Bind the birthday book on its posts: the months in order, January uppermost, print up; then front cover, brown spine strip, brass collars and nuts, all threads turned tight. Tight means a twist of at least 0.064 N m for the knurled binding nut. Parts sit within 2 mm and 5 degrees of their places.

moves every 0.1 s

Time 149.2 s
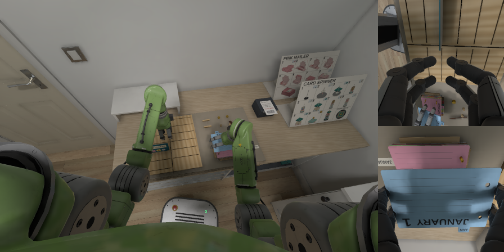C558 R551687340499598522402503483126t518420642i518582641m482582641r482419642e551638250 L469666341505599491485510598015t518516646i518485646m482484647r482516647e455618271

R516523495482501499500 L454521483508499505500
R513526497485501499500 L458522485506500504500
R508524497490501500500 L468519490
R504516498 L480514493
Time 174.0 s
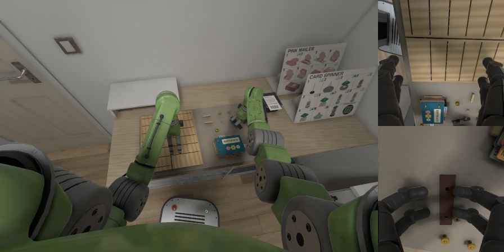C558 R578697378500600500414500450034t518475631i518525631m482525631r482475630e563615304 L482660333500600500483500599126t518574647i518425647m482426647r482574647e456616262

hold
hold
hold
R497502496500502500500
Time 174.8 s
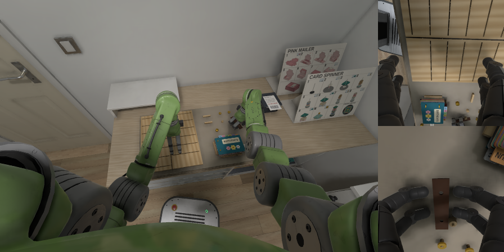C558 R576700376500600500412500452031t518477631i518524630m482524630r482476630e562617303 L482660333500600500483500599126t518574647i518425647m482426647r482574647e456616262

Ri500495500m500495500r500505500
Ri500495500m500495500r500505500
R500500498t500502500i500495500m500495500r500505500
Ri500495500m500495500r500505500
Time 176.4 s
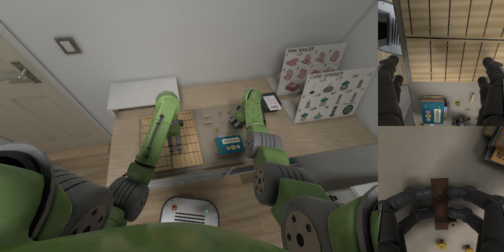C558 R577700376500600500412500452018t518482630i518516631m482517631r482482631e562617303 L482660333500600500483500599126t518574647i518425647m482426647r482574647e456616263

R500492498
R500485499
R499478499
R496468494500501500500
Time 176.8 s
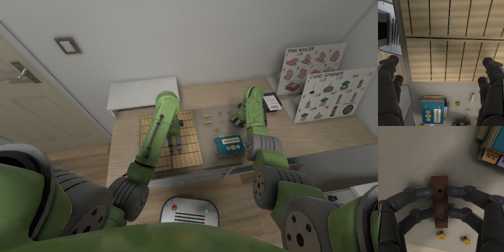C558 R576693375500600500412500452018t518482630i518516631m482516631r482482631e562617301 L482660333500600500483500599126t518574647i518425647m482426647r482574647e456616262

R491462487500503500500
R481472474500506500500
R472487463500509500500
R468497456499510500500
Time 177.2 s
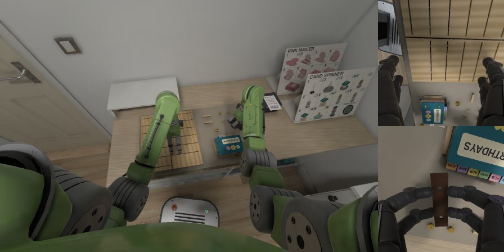C558 R568684365500600501408501460018t518482630i518516631m482516631r482482631e558624290 L482660333500600500483500599126t518574647i518425647m482426647r482574647e456616262

R467498455499510500500
R467499455499510501500
R467499455499511501500
R468499456499511500500
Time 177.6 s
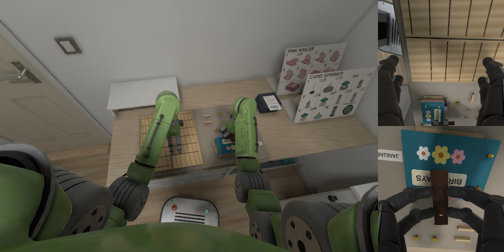C558 R555683347500600501403501474018t518482630i518516631m482516631r482482631e552632272 L482660333500600500483500599126t518574647i518425647m482426647r482574647e456616263

R470499458499510500500
R477499467499507500500
R484500478499505501500
R492500489
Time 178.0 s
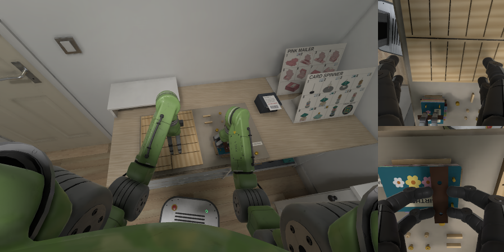C558 R547683335500600501401500483018t518482630i518516631m482516631r482482631e550635260 L482660334500600500483500599126t518574647i518425647m482426647r482574647e456616263

hold
R500500499
hold
hold
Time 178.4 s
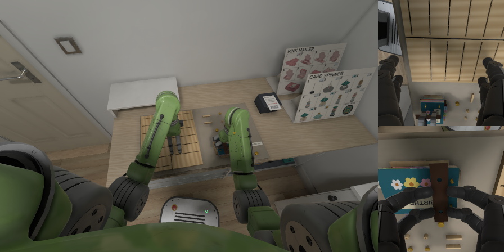C558 R547683335500600500401500483018t518482630i518516631m482516631r482482631e550635259 L482660333500600500483500599126t518574647i518425647m482426647r482574647e456616263

hold
hold
hold
hold
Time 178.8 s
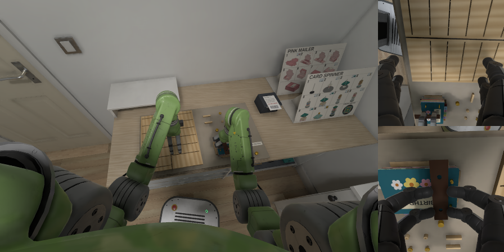C558 R547683335500600500401500483018t518482630i518516631m482516631r482482631e550635259 L482660334500600500483500599126t518574647i518425647m482426647r482574647e456616263

hold
hold
R498500500
R496502502
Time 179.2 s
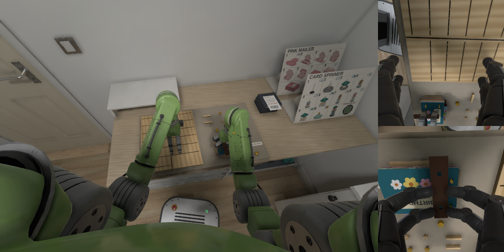C558 R546683335500600500401500484018t518482630i518516631m482516631r482482631e550635259 L482660334500600500483500599126t518574647i518425647m482426647r482574647e456616263

R492505504
R490507506501501499500
R488508507
R489507506
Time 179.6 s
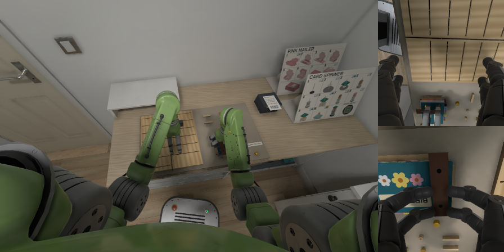C558 R542686338501600500401501485018t518482630i518516631m482516631r482482631e549635261 L482660334500600500483500599126t518574647i518425647m482426647r482574647e456616263

R492505503r500508496
R496504501
R499504500
R500504499
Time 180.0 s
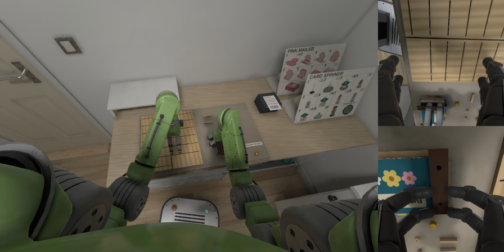C558 R541688339501600501401501484018t518482630i518516631m482516631r482482631e548636262 L482660334500600500483500599126t518574647i518425647m482426647r482574647e456616263

R501505499
R500507499
R500509499
R501510498t500503499i500495498m500495498r500506497
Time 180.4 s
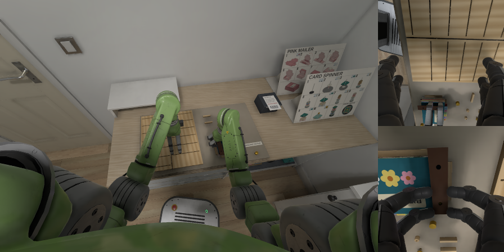C558 R541689340501600502401501485019t518481630i518516630m482516630r482482630e548636263 L482660334500600500483500599126t518574647i518425647m482426647r482574647e456616264

R501510498t500501500i500499500m500499500r500503500
Rt500500501i500500501m500501501r500500501
Rt500499501i500501501m500501501r500499501
Rt500498501i500502501m500502501r500498501
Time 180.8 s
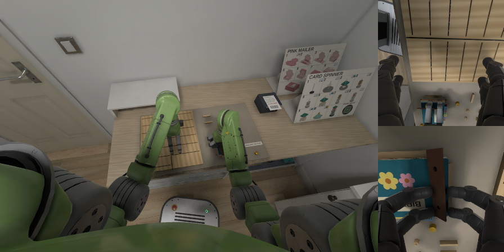C558 R541691339501600501401501484020t518481630i518517630m482517631r482481630e548636262 L482660334500600500483500599126t518574647i518425647m482426647r482574647e456616263

Rt500496500i500506500m500505500r500496500
Rt500496500i500507500m500506500r500495500
Rm500505500
hold
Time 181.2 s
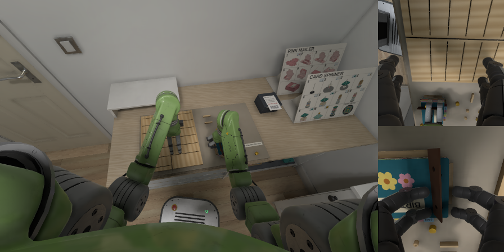C558 R541691339501600501401501484031t518477630i518523630m482523631r482477631e548637262 L482660333500600500483500599126t518574647i518425647m482426647r482574647e456616263

hold
hold
hold
hold
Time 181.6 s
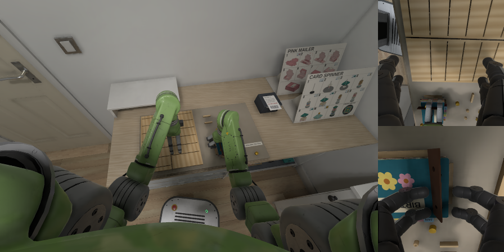C558 R541691339501600501401501484032t518476630i518524630m482524631r482476631e548637262 L482660334500600500483500599126t518574647i518425647m482426647r482574647e456616263

R500499497500500498500t500504500i500498500m500497500r500503500
R501498494501500495500t500506500i500495500m500495500r500505500
R501497490502500491500m500495500r500505500
R502496487502500488500i500495500m500495500r500505500
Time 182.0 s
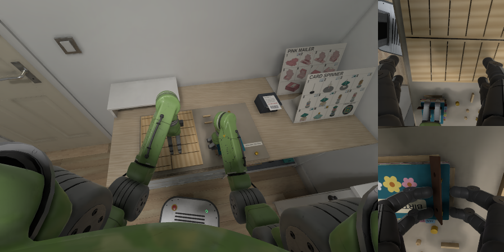C558 R541690336509600502402510485022t518482630i518520630m482519631r482481631e548637260 L482660333500600500483500599126t518574647i518425647m482426647r482574647e456616263

R502496484502500485500t500502500i500495500m500496500r500504500
R502496484502500484500
R503497485502500486500t500498500i500499500
R503499488501500488500t500501499i500496498m500495498r500505498
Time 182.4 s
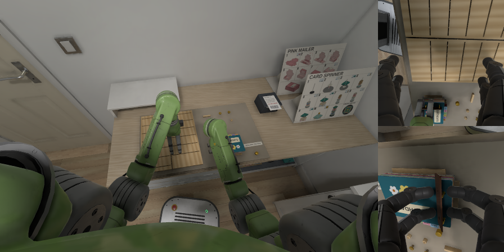C558 R543689330529595505406530485018t518482630i518516630m482516631r482484630e547637254 L482660334500600500483500599126t518574647i518425647m482426647r482574647e456616263

R503501492t500499500i500499500m500499500r500501500
R501501497500500497500t500502500i500497499m500497499r500503499
R501500499t500502501i500501501m500502501r500498501
hold
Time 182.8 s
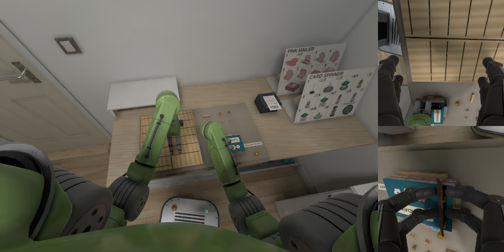C558 R544689329534594505407534485014t518484630i518514630m482514630r482486630e547637253 L482660334500600500483500599126t518574647i518425647m482426647r482574647e456616263

hold
Rt500503500i500498500m500497500r500503500
Rt500505500i500496500m500495500r500505500
Rt500505500i500496500m500495500r500505500
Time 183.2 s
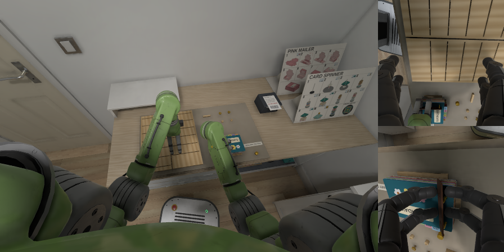C558 R544689329534594505407534485008t518488631i518512630m482512631r482488630e547637253 L482660334500600500483500599126t518574647i518425647m482426647r482574647e456616263

Rt500504500i500496500m500495500r500505500
Rt500503500i500496500m500495500r500505500
Rt500503500i500496500m500495500r500505500
Rt500504500i500496501m500499500r500501500
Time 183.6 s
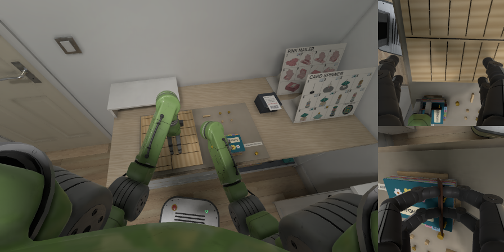C558 R544689329534594505407534485001t518492631i518509631m482508631r482492631e547637253 L482660334500600500483500599126t518574647i518425647m482426647r482574647e456616263

Rt500500499i500499499m500498498r500502498
Rt500501498i500496497m500495496r500505496
Rt500503497i500494496m500493496r500507496
Rt500503498i500495497
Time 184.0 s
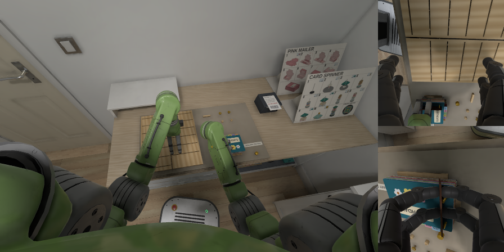C558 R544689329534594505407534485000t518492630i518507630m482507630r482493630e547637253 L482660334500600500483500599126t518574647i518425647m482426647r482574647e456616263

Ri500496498
hold
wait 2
R501499500m500495498
R504498500
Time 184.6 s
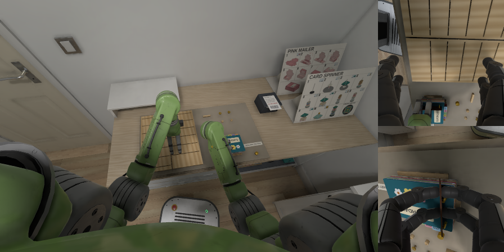C558 R544689329534594505407534485000t518492630i518507630m482507630r482493630e547637253 L482660334500600500483500599126t518574647i518425647m482426647r482574647e456616263

R512498501
R520498502
R525499503
R526500503
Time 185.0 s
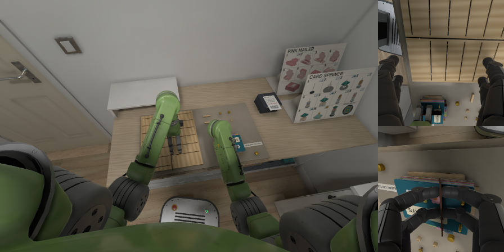C558 R552689331533594505407534485000t518492630i518507630m482507630r482493630e548637253 L482660334500600500483500599126t518574647i518425647m482426647r482574647e456616263

R525500503
R521500502
R514500501
R507501500
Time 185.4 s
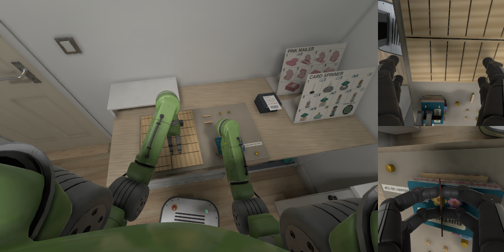C558 R560689332533594505407534485000t518492630i518507630m482507630r482493630e549637252 L482660334500600500483500599126t518574647i518425647m482426647r482574647e456616263

hold
hold
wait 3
R500500500
hold
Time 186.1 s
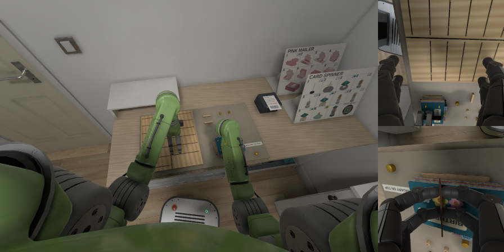C558 R560689332534594506407534485000t518492630i518507630m482507630r482493630e549638252 L482660334500600500483500599126t518574647i518425647m482426647r482574647e456616263

hold
R500500499
hold
Rt500502499i500497498m500496498r500504498
Rt500501499i500499499m500498499r500502499
Rt500499500i500501500m500501500r500499500
Rt500498500i500501500r500499500
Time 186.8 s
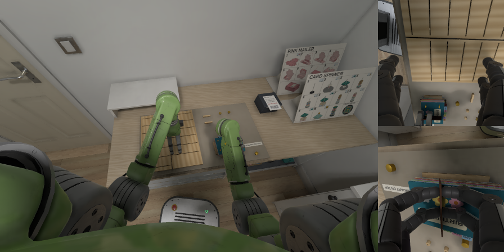C558 R560689332534594505407534485001t518491630i518508630m482508630r482492630e549638253 L482660334500600500483500599126t518574647i518425647m482426647r482574647e456616263

Rt500498500i500502500m500502500r500498500
R500500499t500497500i500503500m500503500r500498500
Rt500495500i500506500m500507500r500493500
Rt500489500i500511500m500511500r500489500
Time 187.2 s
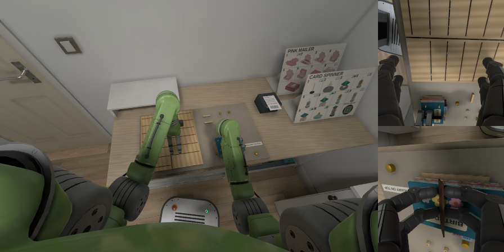C558 R560690332534594505407534485010t518487630i518512630m482513630r482487630e549638252 L482660334500600500483500599126t518574647i518425647m482426647r482574647e456616263

Rt500487502i500514501m500514500r500486500
hold
Rt500495501i500507501m500509500
Rt500499499i500505500
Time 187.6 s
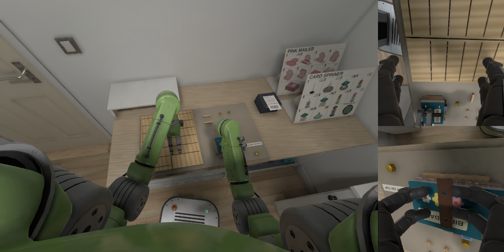C558 R560689332533594505407534485033t518475632i518524630m482525630r482475630e549638253 L482660334500600500483500599126t518574647i518425647m482426647r482574647e456616263

Rm500504501
Ri500503501
hold
Ri500502501
Rm500501501
R499501499500500502500
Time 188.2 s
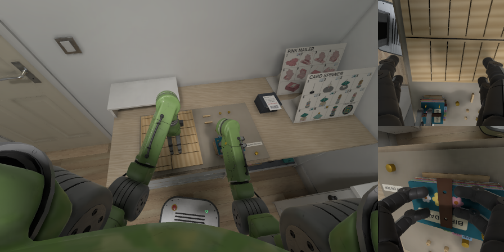C558 R560689332533594505407534485035t518475631i518526631m482527631r482475630e549638253 L482660334500600500483500599126t518574647i518425647m482426647r482574647e456616263

R499500499499500506500i500501501m500500501
R499500499498500509500
R498500500498500510500
R498500500499499510500i500499499m500499499
